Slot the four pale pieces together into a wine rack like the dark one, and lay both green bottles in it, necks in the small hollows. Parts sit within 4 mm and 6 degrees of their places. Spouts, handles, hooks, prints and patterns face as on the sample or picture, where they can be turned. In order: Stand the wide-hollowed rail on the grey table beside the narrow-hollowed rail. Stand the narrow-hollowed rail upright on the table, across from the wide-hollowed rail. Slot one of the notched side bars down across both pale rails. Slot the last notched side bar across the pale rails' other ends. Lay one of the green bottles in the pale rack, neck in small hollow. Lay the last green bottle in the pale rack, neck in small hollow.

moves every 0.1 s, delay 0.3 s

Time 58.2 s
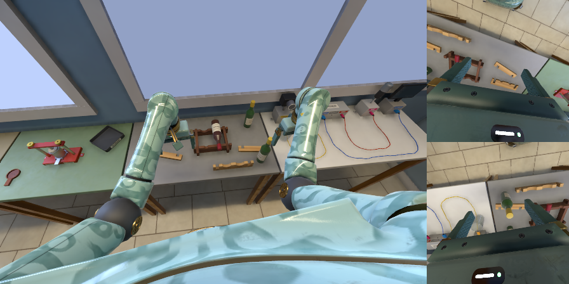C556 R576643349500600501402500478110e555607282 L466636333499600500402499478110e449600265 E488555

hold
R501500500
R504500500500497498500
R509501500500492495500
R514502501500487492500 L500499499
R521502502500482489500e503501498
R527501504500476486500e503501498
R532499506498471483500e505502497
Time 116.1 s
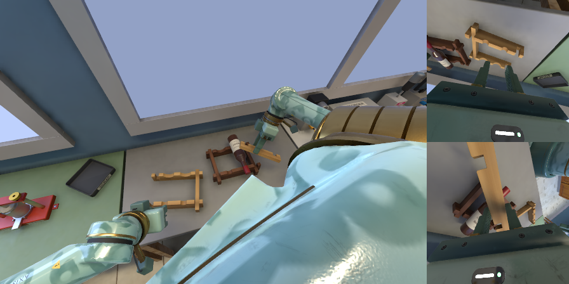C552 R539639348465588467486460409032e599581308 L460631288504585552401511488034e399580216 E455552

R441483490489514512500e480520500 L505486511504498495500
R440484490489514512500e476524497 L505486511504498495500
R439484490489514511500e473525496 L504486510503498495500
R440486492489514511500e471526495 L503486509502498495500
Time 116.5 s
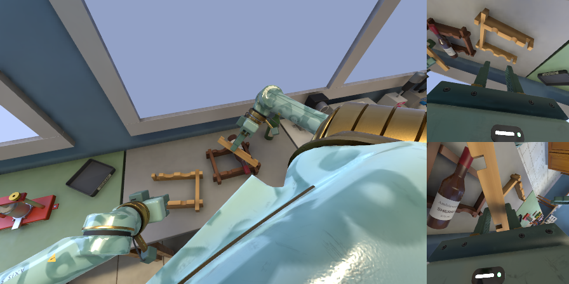C552 R516631344447575462477443421032e593585311 L462625293507582557403519486034e400579218 E455552

R440487493489514511500e468526493 L502486508502497495500
R440488495489514511500e465526491 L501485508501497495500
R441489496489514511500e462525489 L500486507500498495500
R446491497490514511500 L501492509500498495500
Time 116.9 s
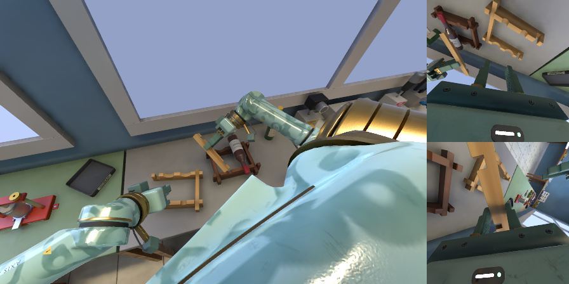C552 R491625340429560463473428436032e583595310 L463619298511578561405526484034e400579219 E455552

R453492498490513510500 L502498512500498495500
R468494499492510508500 L503505514500498496500
R482496500495507506500 L504510513501499497500
R493498500497504503500 L503508507
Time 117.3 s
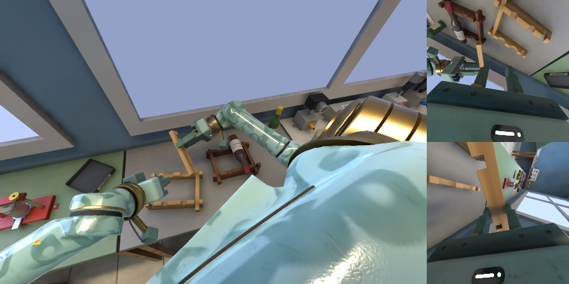C552 R467621338414542470474415454032e568605306 L464614301515577562408533481034e400577221 E455552

hold
hold
L500500500
L501501501
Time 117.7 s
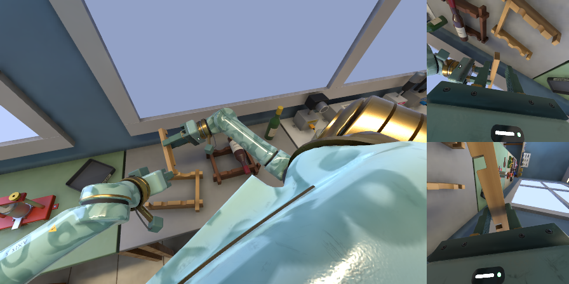C552 R458619338408532476477410464032e561609301 L465617306517576563410538479034e402579222 E455552

L503506503501500497500
L504513506501501495500
L505518510501501496500
L506519514
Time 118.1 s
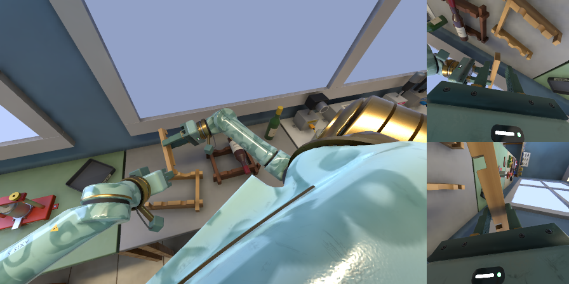C552 R458619338408532476477409464032e561609301 L465617307518576563410538480034e402579222 E455552

L506517514500500499500
L505513511
L502509506
L501504503
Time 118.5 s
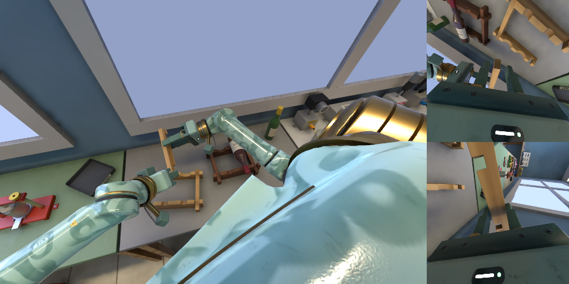C552 R458619338408532476477409464032e561609301 L467625311522574564411542481034e405583222 E455552

L500501501
L500500501
L500500500
L500499500500500500465
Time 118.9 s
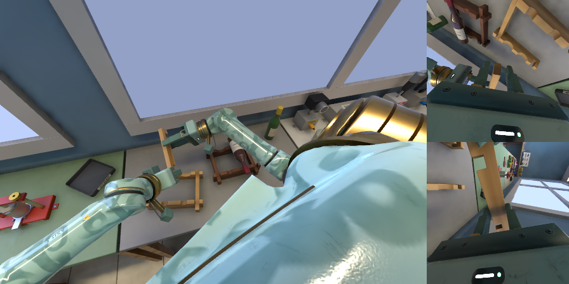C552 R458619338408532476477409464032e561609301 L468628314522574563412543481034e408585224 E455552

hold
hold
L500500499
hold
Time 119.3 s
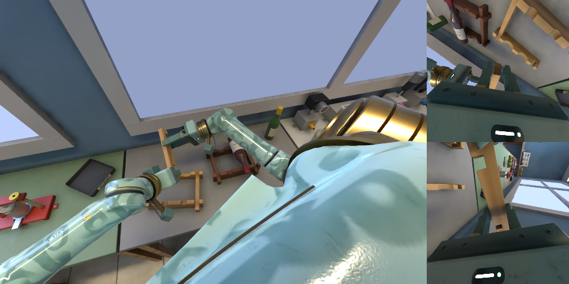C552 R458619338408532476477409464032e561609301 L468628314522574563412543481014e408585224 E455552

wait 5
R500500500500500500518
hold
L500500499
hold
R505498500
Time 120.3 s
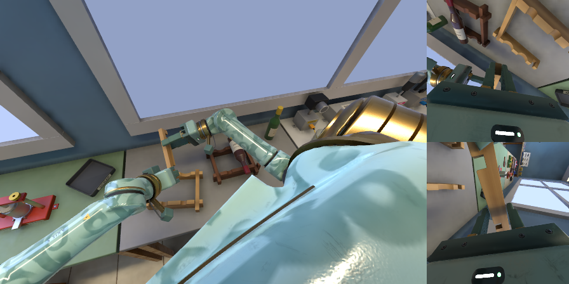C552 R458619338408532476477409464050e561609301 L468628314522574563412543481013e408585224 E455552

R513495502
R518493504
R518492505
R512497501500500498500 L496500499
R504502496500499496500 L488501497499501500500e491491497
